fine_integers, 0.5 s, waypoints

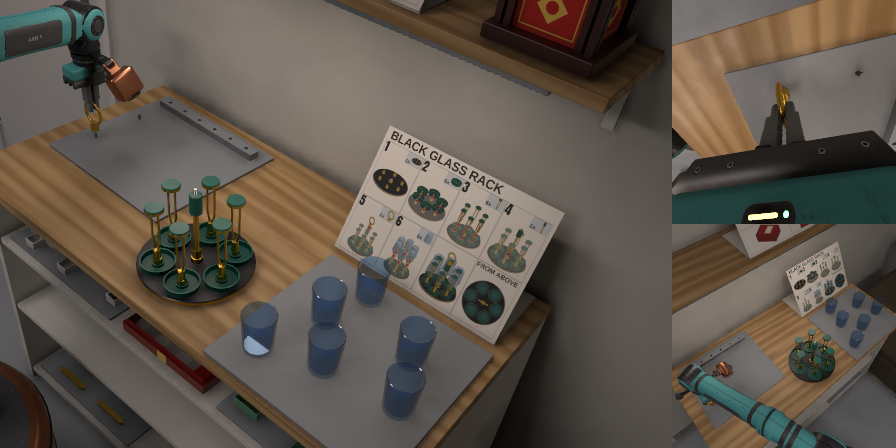R 747 50 103, 0 0 -100, 97 -23 0, 7. Base. Camera -449 -1083 1064, 73 27 -63, 43 -90 11
74736,4982,10280,24661,19416,-48,678,0,0,0

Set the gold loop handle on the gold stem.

70372,-3174,16480,18366,25547,13,0,41,80,0
